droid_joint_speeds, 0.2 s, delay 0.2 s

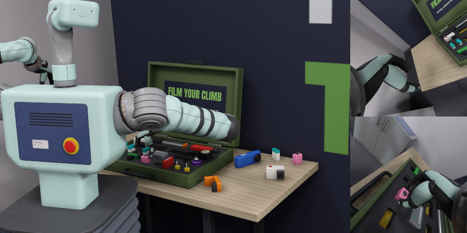R joints 55 45 -57 106 90 -65 10, 442 -44 73, -1 2 -100, 31 95 2, 36, tips 12 15 104, 18 64 106, 4 64 106. L joints 76 104 -52 131 108 -81 76, 415 313 311, 0 0 -100, -100 0 0, 44, tips 13 -11 105, 18 -68 106, 3 -68 106. Torso joints 282. Base. Camera -1307 -810 780, 90 33 -29, 32 -94 -6

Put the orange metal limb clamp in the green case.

[-0.13, 0.48, 0.13, 0.47, -0.11, 0.03, 0.45, 0.14, -0.003, -0.055, 0.000, 0.000, 0.056, -0.002, 0.000, 0.056, -0.002, 0.00, 0.00, 0.00, 0.00, 0.00, 0.00, 0.00, 0.45, 0.000, 0.000, 0.000, 0.000, 0.000, 0.000, 0.000, 0.000, 0.000, 0.000, 0.000, 0.000, 0.00]
